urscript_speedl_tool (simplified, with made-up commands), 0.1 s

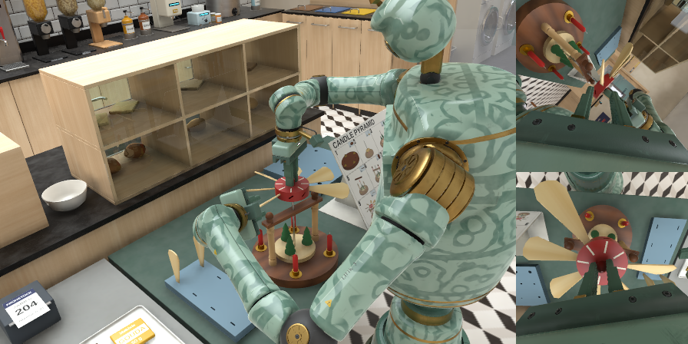R 47 586 1025, 1 100 0, -48 0 -88, 17. L -44 590 908, 38 36 85, -25 -85 47, 30. Base. Camera 853, -3 48 88, 100 7 0

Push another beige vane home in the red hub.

right: speedl(in_tool([0.000, 0.000, 0.000, 0.00, 0.00, 0.00]), a=5)
right: rq_move(255)
left: speedl(in_tool([0.074, -0.007, -0.060, 0.28, 0.36, 0.51]), a=5)
left: rq_move(185)
set_base([0.000, 0.000, 0.00])
